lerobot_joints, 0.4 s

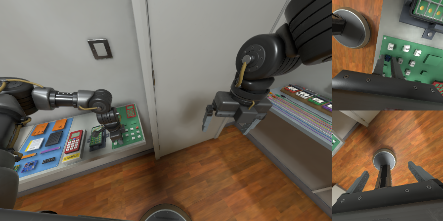R joints 136 27 -97 134 -70 39 -159, 353 -158 320, 0 0 -100, 0 -100 0, 110. L joints 95 42 -113 114 -70 -5 95, 459 293 25, 0 0 -100, 91 41 0, 19. Torso joints 824. Camera 132 6 595, 72 5 -69, 7 -100 0
{"right_j1.pos": 136.2, "right_j2.pos": 27.3, "right_j3.pos": -96.9, "right_j4.pos": 133.5, "right_j5.pos": -70.0, "right_j6.pos": 39.2, "right_j7.pos": -159.1, "right_grip.pos": 100, "left_j1.pos": 94.6, "left_j2.pos": 42.1, "left_j3.pos": -113.2, "left_j4.pos": 114.0, "left_j5.pos": -70.3, "left_j6.pos": -4.7, "left_j7.pos": 94.7, "left_grip.pos": 18, "t1.pos": 823.7}

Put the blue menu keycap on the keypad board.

{"right_j1.pos": 136.1, "right_j2.pos": 27.2, "right_j3.pos": -96.9, "right_j4.pos": 133.5, "right_j5.pos": -70.0, "right_j6.pos": 39.2, "right_j7.pos": -159.1, "right_grip.pos": 100, "left_j1.pos": 94.4, "left_j2.pos": 42.3, "left_j3.pos": -113.2, "left_j4.pos": 114.5, "left_j5.pos": -70.1, "left_j6.pos": -5.4, "left_j7.pos": 95.0, "left_grip.pos": 6, "t1.pos": 823.7}
